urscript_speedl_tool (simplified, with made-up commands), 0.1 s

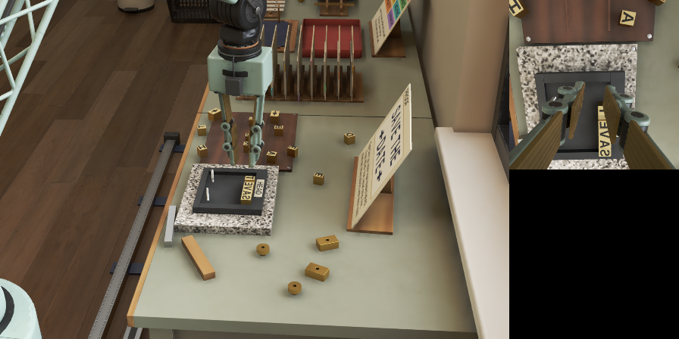R -42 842 1473, 0 100 0, 97 0 -25, 29. Base. Camera 923, -1 51 86, 100 2 0

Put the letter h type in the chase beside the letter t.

speedl(in_tool([0.142, -0.177, 0.009, -0.01, 0.01, 1.18]), a=5)
rq_move(212)
set_base([0.000, 0.000, 0.00])
